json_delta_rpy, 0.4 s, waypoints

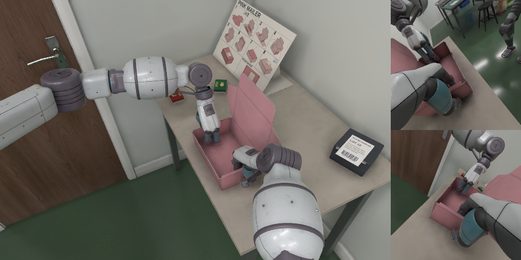R 819 -48 34, 1 4 -100, 27 96 4, 17, tips 21 41 151, 28 78 153, 5 78 152. L 852 182 20, 5 15 -99, 25 96 15, 3, tips 23 -44 151, 31 -66 150, 6 -69 150. Base. Camera 390 -424 864, 39 57 -72, 78 -62 -7

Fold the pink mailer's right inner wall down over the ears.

{"right": {"position": {"x": 2.2, "y": 0.6, "z": 0.0}, "rotation": {"roll": 0.9, "pitch": 0.1, "yaw": -0.1}, "grip": 0.29, "thumb": {"thumb_x": 0.0, "thumb_y": -10.1, "thumb_z": 1.9}, "index": {"index_x": 1.3, "index_y": 7.8, "index_z": 1.5}, "middle": {"middle_x": 0.0, "middle_y": 7.5, "middle_z": 2.4}}, "left": {"position": {"x": 1.7, "y": 2.6, "z": -20.3}, "rotation": {"roll": 0.2, "pitch": 0.3, "yaw": -0.3}, "grip": 0.00, "thumb": {"thumb_x": 2.3, "thumb_y": -30.9, "thumb_z": -13.0}, "index": {"index_x": -1.2, "index_y": 13.7, "index_z": -5.5}, "middle": {"middle_x": -0.2, "middle_y": 3.3, "middle_z": -1.3}}}
